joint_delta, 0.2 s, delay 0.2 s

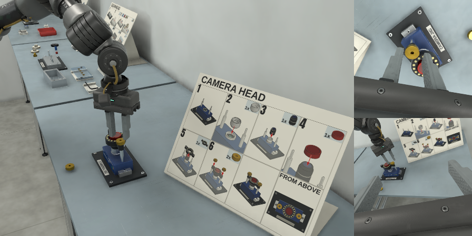R joints 54 75 -14 117 -56 20 -83, 513 -339 1173, 59 75 -30, 77 -64 -6, 110. L joints 116 -2 -128 68 -62 38 -121, 615 68 954, 0 -1 -100, -97 22 0, 32. Torso joints 655. Camera 889 -715 1414, -13 88 -45, 99 15 0

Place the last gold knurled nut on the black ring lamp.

R492503503499505503497500 L418768764885502207851517 T501
